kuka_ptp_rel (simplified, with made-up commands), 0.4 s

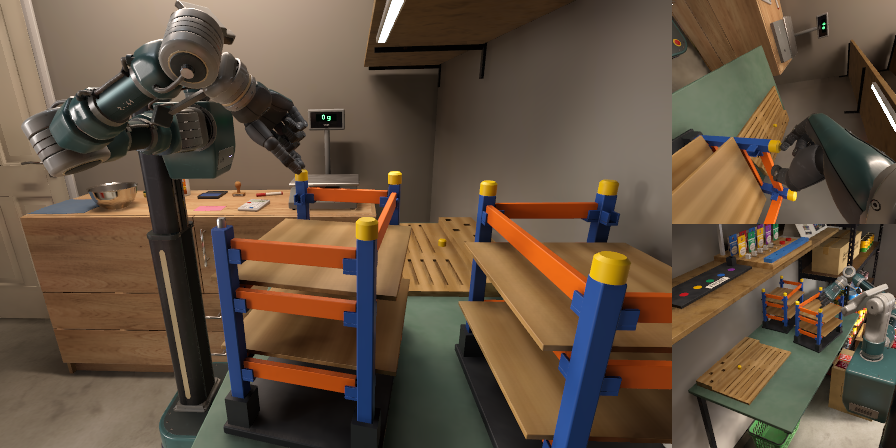R joints 93 98 -70 82 133 -89 -110, 409 -506 306, 60 1 -80, 0 100 2, 14, tips 14 26 124, 15 67 125, 6 44 74, -9 40 66, -21 39 59. Torso joints 738. Base. Camera 510 -1112 400, -6 95 -31, 100 5 -2

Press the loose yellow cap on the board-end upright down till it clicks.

PTP_REL {A1 -0.39, A2 0.10, A3 -0.59, A4 -0.22, A5 0.30, A6 0.51, A7 -0.81}
GRIP(14.3)
